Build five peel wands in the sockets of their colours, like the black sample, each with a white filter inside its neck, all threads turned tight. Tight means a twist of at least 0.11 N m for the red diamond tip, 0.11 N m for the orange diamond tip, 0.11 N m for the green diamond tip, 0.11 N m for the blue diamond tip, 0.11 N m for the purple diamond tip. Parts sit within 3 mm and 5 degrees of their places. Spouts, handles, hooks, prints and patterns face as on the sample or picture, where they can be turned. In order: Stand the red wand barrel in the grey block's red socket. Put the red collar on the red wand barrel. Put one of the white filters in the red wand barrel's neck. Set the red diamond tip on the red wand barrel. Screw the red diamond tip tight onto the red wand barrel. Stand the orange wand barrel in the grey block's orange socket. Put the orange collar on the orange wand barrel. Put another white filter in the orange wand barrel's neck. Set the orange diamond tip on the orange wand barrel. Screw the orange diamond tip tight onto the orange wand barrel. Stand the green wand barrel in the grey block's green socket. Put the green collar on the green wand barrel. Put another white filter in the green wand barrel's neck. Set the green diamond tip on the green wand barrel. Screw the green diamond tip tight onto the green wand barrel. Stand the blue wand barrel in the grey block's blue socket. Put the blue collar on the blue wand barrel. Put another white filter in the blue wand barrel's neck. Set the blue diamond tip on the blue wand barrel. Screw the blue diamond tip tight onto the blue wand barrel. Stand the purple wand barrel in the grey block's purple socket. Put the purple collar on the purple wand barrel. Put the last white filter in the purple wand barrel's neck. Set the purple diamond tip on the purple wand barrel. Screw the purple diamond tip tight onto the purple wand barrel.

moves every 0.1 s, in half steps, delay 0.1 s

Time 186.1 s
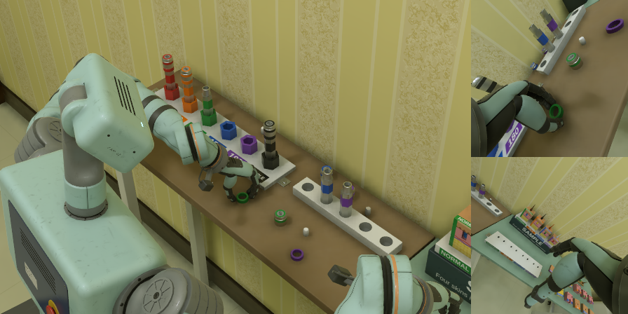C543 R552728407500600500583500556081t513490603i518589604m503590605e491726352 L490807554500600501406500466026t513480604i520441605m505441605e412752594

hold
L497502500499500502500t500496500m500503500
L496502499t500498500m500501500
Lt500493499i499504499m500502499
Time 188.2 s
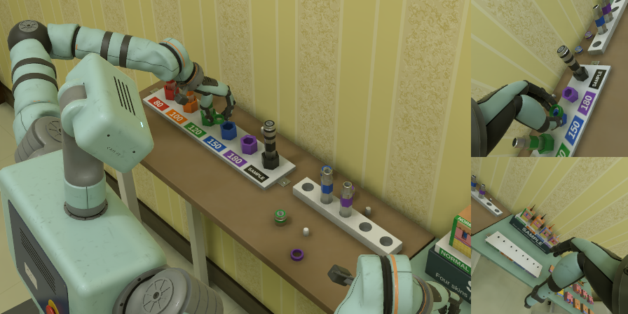C543 R552728407500600500583500556081t513490603i518589604m503590605e491726352 L478784594500600500406500466020t513478604i520444606m505445605e383727592

L474462583
L476468575
L479478557
L485490539
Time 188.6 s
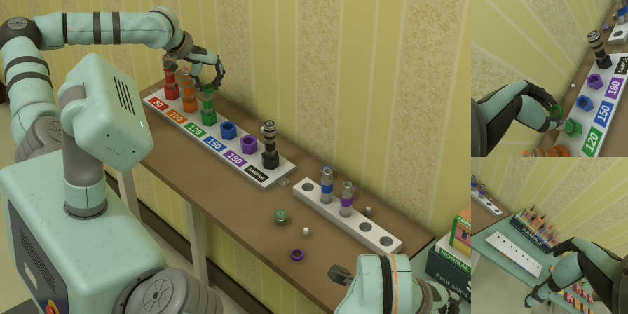C543 R552728408500600500583500556081t513490603i518589604m503590605e491726352 L472775614500600500406500466020t513478604i520444606m505445605e379724590

L491500521
L497506508
hold
L498500499
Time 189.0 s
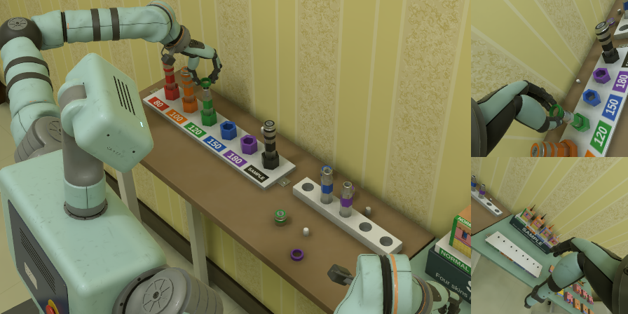C543 R552728408500600500583500556081t513490603i518589604m503590605e491726352 L471775619499600500406499466020t513478604i520444606m505445605e379724590

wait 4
L498498499
hold
hold
hold
L498504499
L498512499
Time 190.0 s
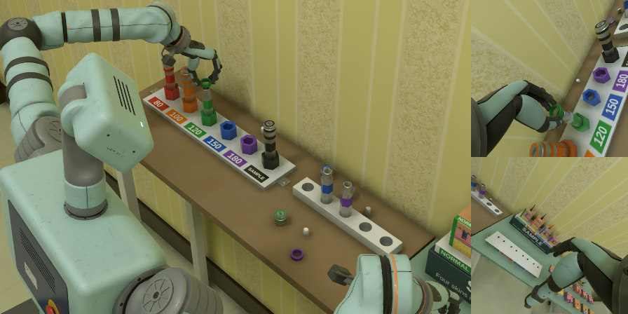C543 R552728408500600500583500556081t513490603i518589604m503590605e491726352 L471776619499600500406499466020t513478604i520444606m505445605e379724591

L498516499
L498516499
L498518499
L498518499
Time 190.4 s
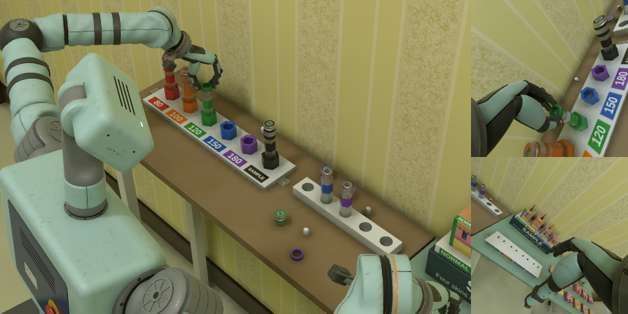C543 R552728408500600500583500556081t513490603i518589604m503590605e491726352 L471779618499600500406499466020t513478604i520444606m505445605e379725591

L498514499
L498506499
L498500499
hold
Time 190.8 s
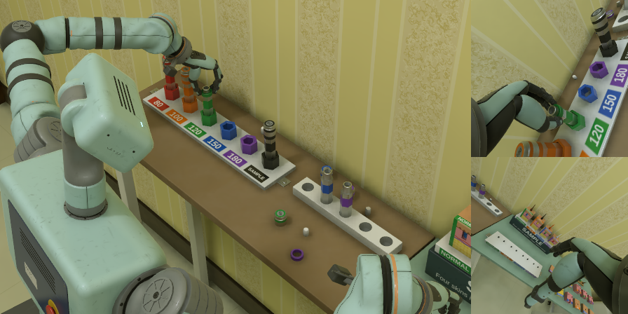C543 R552728408500600500583500556081t513490603i518589604m503590605e491726352 L471783619499600500406499466020t513478604i520444606m505445605e380726591

hold
L498500499500498500500t500496499i500503499m500502499
Lt501500500i500501500m500501500
L498498499500498500500t500501500i500499500m500499500
Lt500501500i500498500m500498500
